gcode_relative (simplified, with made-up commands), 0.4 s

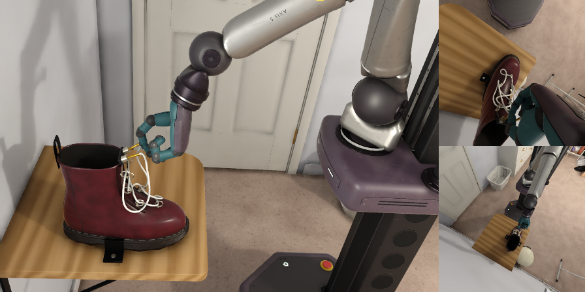R 575 132 233, 87 1 -50, -48 25 -84, 0, tips 18 40 106, 20 50 107, 6 44 71, -10 40 64, -21 39 57. Base. Camera 507 815 748, -10 -80 -59, -99 5 11

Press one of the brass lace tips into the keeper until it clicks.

G91 G1 X5.5 Y-0.3 Z-3.1 A0.0 B0.0 C0.0 S0.3
M100 (thumb) 0.0 1.5 -0.8
M100 (index) 0.1 -0.9 -0.9
M100 (middle) 0.2 0.1 -4.5
M100 (ring) 0.1 -0.1 -3.8
M100 (little) -0.5 0.2 -1.6
